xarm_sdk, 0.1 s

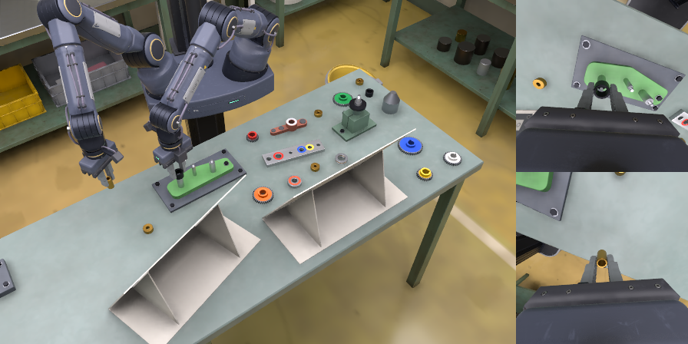R 417 -411 955, 0 0 -100, 71 -71 0, 19. L 448 -204 941, 0 0 -100, -48 88 0, 29. Base. Camera 1497 -267 2091, -63 19 -75, 32 95 -3
right.set_servo_cartesian([416.6, -411.4, 954.6, -179.8, -0.1, 45.0])
right.set_gripper_position(146)
left.set_servo_cartesian([448.1, -204.2, 941.4, -179.8, -0.1, -151.5])
left.set_gripper_position(222)
base.move(0.0, 0.0, 0.0)

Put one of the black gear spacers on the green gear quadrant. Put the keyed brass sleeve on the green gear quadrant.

right.set_servo_cartesian([416.5, -411.5, 954.8, -179.8, -0.1, 45.0])
right.set_gripper_position(0)
left.set_servo_cartesian([448.4, -204.0, 935.5, -179.8, -0.1, -151.5])
left.set_gripper_position(0)
